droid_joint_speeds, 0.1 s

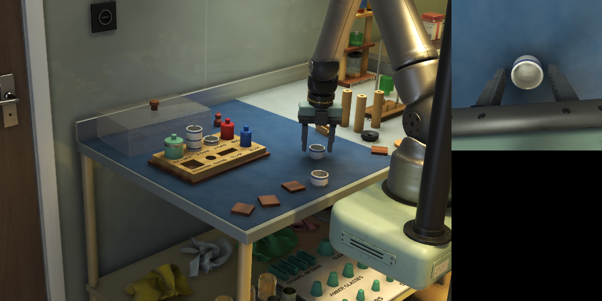R joints 14 33 -8 121 10 27 15, 446 -151 31, 0 0 -100, -70 -71 0, 57. Torso joints 474. Camera -627 1219 738, 66 -64 -39, -68 -73 3

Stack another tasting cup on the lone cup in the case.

[0.00, 0.00, 0.00, 0.00, 0.00, 0.00, 0.00, 0.48, 0.000]
